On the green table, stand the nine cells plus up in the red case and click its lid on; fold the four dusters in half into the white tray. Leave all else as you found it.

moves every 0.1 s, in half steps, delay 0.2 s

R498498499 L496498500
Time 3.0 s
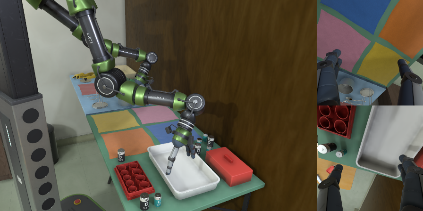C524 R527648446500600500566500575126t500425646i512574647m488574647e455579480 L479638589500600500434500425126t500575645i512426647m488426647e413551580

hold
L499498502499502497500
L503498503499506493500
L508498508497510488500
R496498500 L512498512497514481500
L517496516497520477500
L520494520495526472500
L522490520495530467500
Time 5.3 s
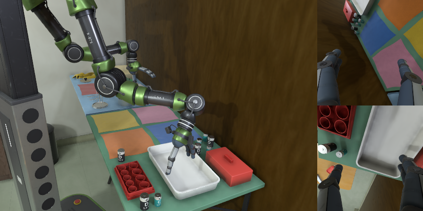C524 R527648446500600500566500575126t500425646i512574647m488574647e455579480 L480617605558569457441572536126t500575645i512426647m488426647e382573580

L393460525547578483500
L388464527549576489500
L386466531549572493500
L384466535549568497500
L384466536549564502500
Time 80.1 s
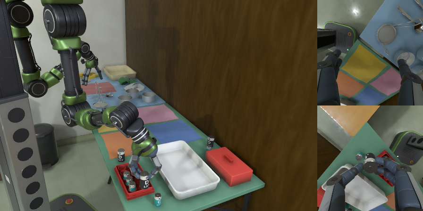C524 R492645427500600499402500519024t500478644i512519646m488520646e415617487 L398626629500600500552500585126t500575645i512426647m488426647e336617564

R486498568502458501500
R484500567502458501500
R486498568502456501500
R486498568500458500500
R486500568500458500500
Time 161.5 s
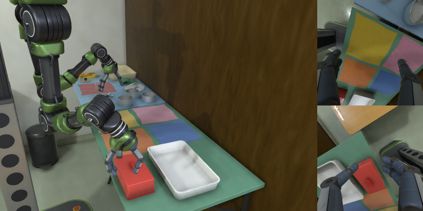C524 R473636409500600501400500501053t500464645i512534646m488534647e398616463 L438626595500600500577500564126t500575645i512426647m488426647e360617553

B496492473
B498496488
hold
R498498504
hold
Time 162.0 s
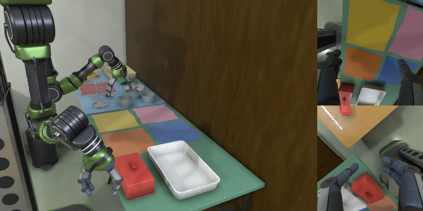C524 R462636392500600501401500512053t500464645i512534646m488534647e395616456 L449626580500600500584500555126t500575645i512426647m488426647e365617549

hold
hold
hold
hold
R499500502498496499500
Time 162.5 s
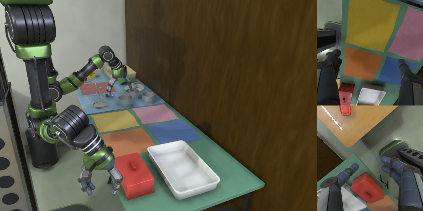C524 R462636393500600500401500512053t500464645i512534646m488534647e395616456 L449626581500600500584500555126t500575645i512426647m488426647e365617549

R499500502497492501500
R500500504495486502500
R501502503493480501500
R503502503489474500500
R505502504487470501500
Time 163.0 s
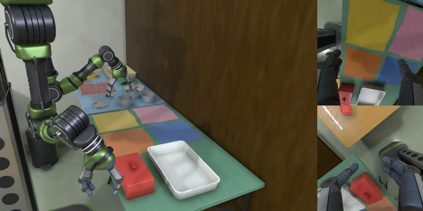C524 R462636393500600499400500508053t500464645i512534646m488534647e395616456 L449626581500600500584500555126t500575645i512426647m488426647e365617549

R508502508487464501500
R509502508485458500500
R513504510483452499500
R517502512479448497500
R522502514477444497500
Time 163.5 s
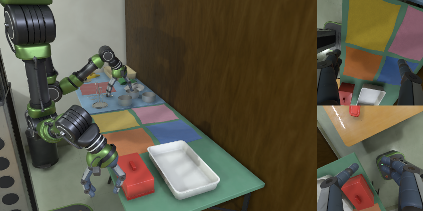C524 R464637394501599489402499483053t500464645i512534646m488534647e394616456 L449626581500600500584500555126t500575645i512426647m488426647e365617549

R527500518476438496500
R531500520475432493500
R537498525474428491500
R542496529473424488500
R548492536470420485500
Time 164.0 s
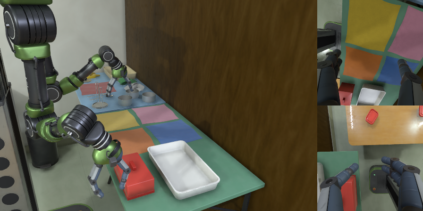C524 R469637397509597476415495448053t500464645i512534646m488534647e392615457 L449626581500600500584500555126t500575645i512426647m488426647e365617549

R553488543469418482500
R558486552466414478500
R562482558465412476500
R564478567462408472500
R567474575458406471500
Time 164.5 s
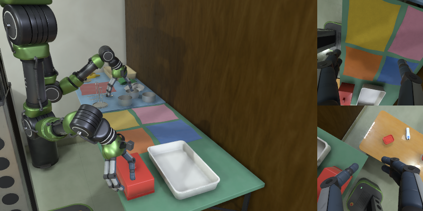C524 R482635405539586468460484410053t500464645i512534646m488534647e389615457 L449626581500600500584500555126t500575645i512426647m488426647e365617549

R569468582455404467500
R567466591452402464500
R566462599449400462500
R563462610445400461500
R557460619443398460500
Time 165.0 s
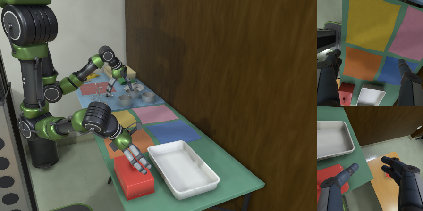C524 R495630420571568480512460409053t500464645i512534646m488534647e388615455 L449626581500600500584500555126t500575645i512426647m488426647e365617549

R548462630442396457500
R537464636440394456500
R524470644439394456500
R510474646439392456500
R494482648439392456500
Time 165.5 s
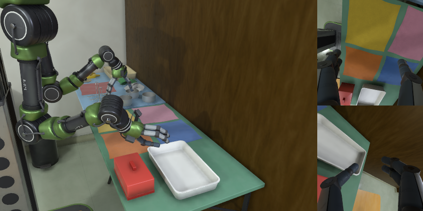C524 R508621448588541522547419464053t500464645i512534646m488534647e390616449 L449626581500600500584500555126t500575645i512426647m488426647e365617549

R478488645440392456500
R465498640442392457500
R453504632442392457500
R445510620442392457500
R438516608443394460500
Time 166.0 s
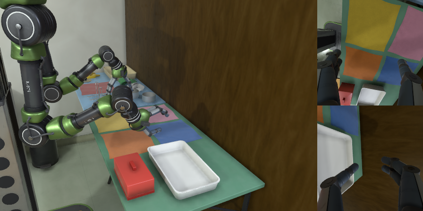C524 R507618477568536564524407527053t500464645i512534646m488534647e393616446 L449626581500600500584500555126t500575645i512426647m488426647e365617549

R434522596444396463500
R433524582446400463500
R434526567446402463500
R437526555448406464500
R441524544450410465500
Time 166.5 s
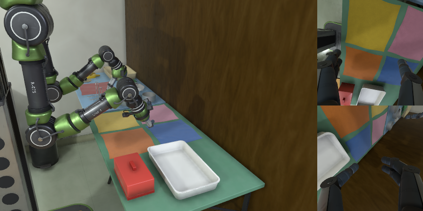C524 R492623501519556581459430558053t500464645i512534646m488534647e400617445 L449626581500600500584500555126t500575645i512426647m488426647e365617549

R448524534452414466500
R454520526453418468500
R461516520455422469500
R467512516456426470500
R474510510460432472500
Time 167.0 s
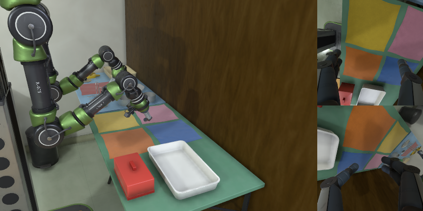C524 R481629509491581558414464537053t500464645i512534646m488534647e404617446 L449626581500600500584500555126t500575645i512426647m488426647e365617549

R479506508461436474500
R484504506463442475500
R487500505467446477500
R489498504470452478500
R492496503473458482500
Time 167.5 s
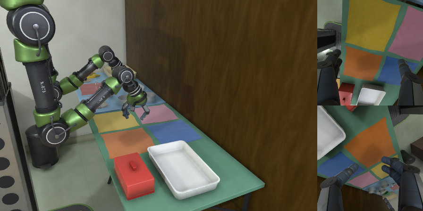C524 R476631510487595530401486502053t500464645i512534646m488534647e406617448 L449626581500600500584500555126t500575645i512426647m488426647e365617549

R494494504477464483500
R496494505480468485500
R498494504484474486500
R499494502485480489500
R499496502490484493500
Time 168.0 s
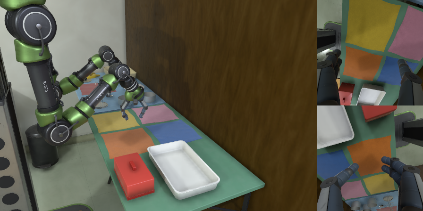C524 R475630511496600507404498472053t500464645i512534646m488534647e407617450 L449626581500600500584500555126t500575645i512426647m488426647e365617549

R497496501493490495500
hold
hold
hold
R498502499 L498502499
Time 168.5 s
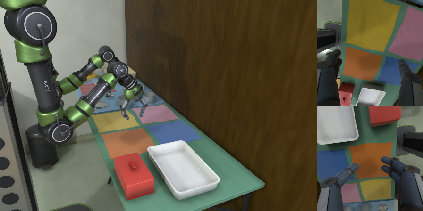C524 R475630511500600500407500464053t500464645i512534646m488534647e407617450 L449626581500600500584500555126t500575645i512426647m488426647e365617549

R498512499e502512501 L498512499e502512501
R498530499e502530501 L498530499e502530501
R498548499e500546500 L498548499e500546500
R498558499e498554499 L498558499e498554499
R499560497e500556500 L498558499e498556499
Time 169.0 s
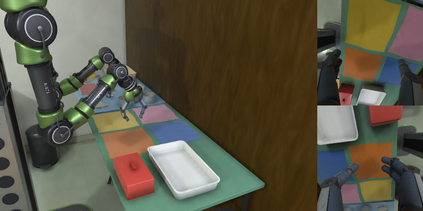C524 R475633511500600500407500464053t500464645i512534646m488534647e407618450 L449629581500600500584500555126t500575645i512426647m488426647e365618549

R499550497e503556503 L498550499e504556502
R498534499e505544504 L498534499e505544502
hold
hold
hold
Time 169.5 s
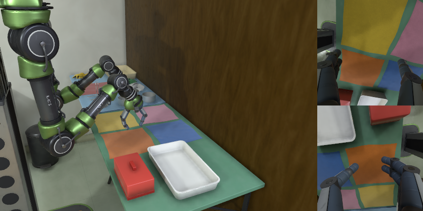C524 R475643511500600500407500464053t500464645i512534646m488534647e407629450 L449640581500600500584500555126t500575645i512426647m488426647e365629549

L497500497t500499500i500501500m500501500
R498506499 L499506493t500491500i500509500m500509500
R498512499 L502512486500502500500t500488500i500512500m500512500
R498520499500498500500 L505522478500504500500t500489500i500511500m500511500
R497526501 L507530470500506500500t500489500i500511500m500511500
R497530501 L506536466500506500500t500489500i500511500m500511500
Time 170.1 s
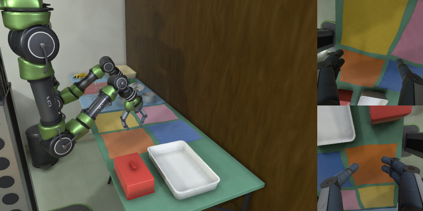C524 R475644511500600500407500464053t500464645i512534646m488534647e407630450 L449641580500600500584500555116t500567646i512434647m488434647e364630549

R497532503500498500500 L507538464500506500500t500489500i500511500m500511500
R497534503 L507538464500506500500t500489500i500511500m500511500
R497534503 L509538465500506500500t500489500i500511500m500511500
R497534501499498502500 L509538465500506500500t500489500i500511500m500511500
R497532501 L509538465500506500500t500489500i500511500m500511500
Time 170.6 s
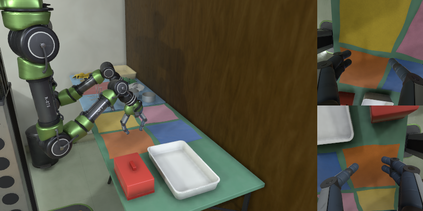C524 R475651512500600500407500462053t500464645i512534646m488534647e405631448 L451648573500600500586500551080t500549646i512452647m488452647e360631548

R497532501 L509538465498506499500t500498500i500502500m500502500
R497534503 L508538466498506499500t500490498i500508499m500508499
R497534503 L509538465500506500500t500498500i500502500m500502500
R497534503500498500500 L507536464500506500500t500489498i500509499m500509499
R497532503 L507536464500508500500t500499500i500501500m500501500
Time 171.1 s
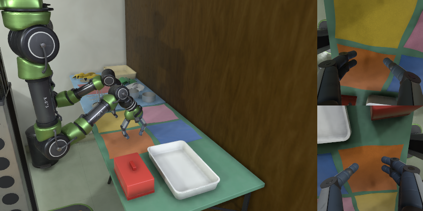C524 R475658513499600500408499461053t500464645i512534646m488534647e403631446 L453657566499600500588501547056t500536645i512464647m488464647e358631547

R497532503500498500500 L507538464t500501500
R497532503 L509538465500506500500
R497532501500498500500 L508538466500506500500
R497530501 L507532470500506500500
R497524501 L505526474498506499500
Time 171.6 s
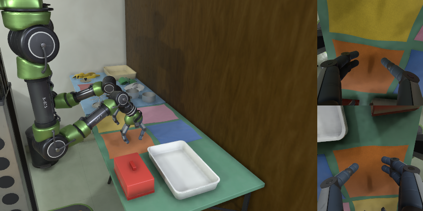C524 R474665513499600499408499460053t500464645i512534646m488534647e402631445 L455665559499600500590501543052t500535645i512466646m488466646e356630547

R497518501 L504518480
R497512501 L502514486
L501508492500502500500
hold
hold
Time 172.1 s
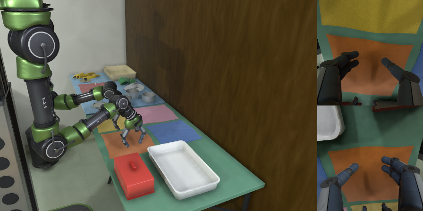C524 R474670514499600499408498460053t500464645i512534646m488534647e402631444 L456669554499600499592501540052t500535645i512466646m488466646e356630547

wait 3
L496498500
hold
hold
L498498499
hold
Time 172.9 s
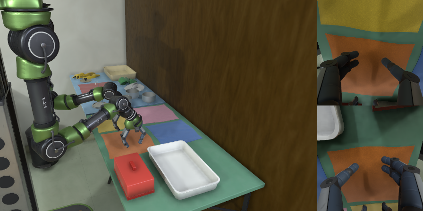C524 R474670514499600499408498460053t500464645i512534646m488534647e402631444 L456670554499600500592501540052t500535645i512466646m488466646e356630547

hold
R500506500 L498504499
R500514500 L498512499
R500524500 L500524500500498500500
R500532500 L500532500
R499532502 L500534500
R500528500 L500530500
